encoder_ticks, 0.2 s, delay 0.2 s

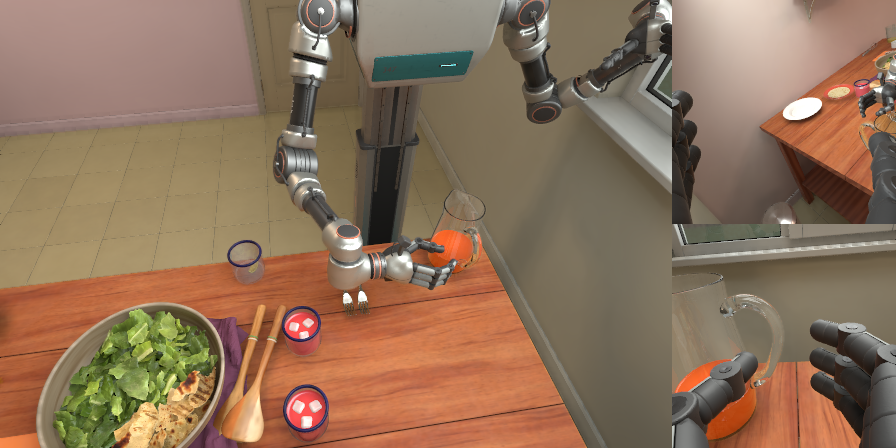R joints 24 16 -21 83 104 -76 12, 565 -41 165, -5 99 -10, 100 5 0, 39, tips 0 -29 145, 23 28 146, 0 27 147, -23 28 147. L joints -7 28 69 126 -69 89 -148, 336 435 500, 80 -60 -7, -57 -72 -40, 126, tips 0 76 145, 23 -74 147, 0 -74 147, -23 -74 147. Torso joints 921. Base. Camera 1084 -361 890, -67 9 -73, 14 99 -1
2324,2235,1812,2987,3237,1178,2182,39,0,-29,145,23,28,146,0,27,147,-23,28,147,1972,2362,2828,3479,1258,3058,368,126,0,76,145,23,-74,147,0,-74,147,-23,-74,147,921,0,0,2048

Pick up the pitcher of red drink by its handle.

2322,2210,1811,2963,3242,1183,2160,40,0,-30,145,23,28,146,0,28,147,-23,28,147,1972,2362,2829,3479,1259,3059,367,126,0,76,145,23,-74,147,0,-74,147,-23,-74,147,921,0,0,2048
